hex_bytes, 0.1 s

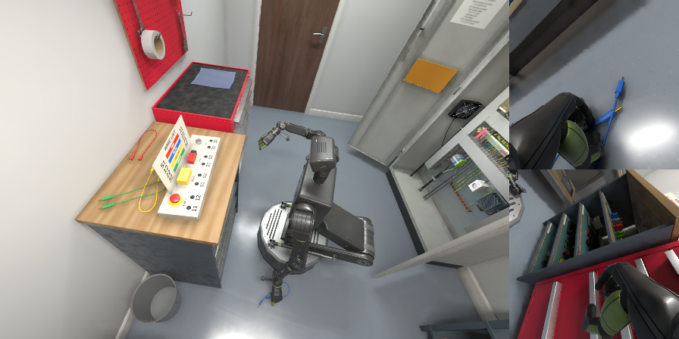R 133 1009 1085, -48 87 7, -48 -20 -85, 15, tips 17 26 107, 17 68 107, 6 43 74, -10 40 66, -22 39 60. L 260 1634 221, -2 100 1, 0 -1 100, 6, tips 18 -31 107, 18 -61 107, 6 -43 74, -10 -40 66, -21 -39 60. Base. Camera 1630, 6 76 65, 100 -8 0

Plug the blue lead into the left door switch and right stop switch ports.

8007FA802800800800D888008008008008008008008008008008008008008008008307F781D800800800EF0800800800800800800800800800800800800800800800800800800
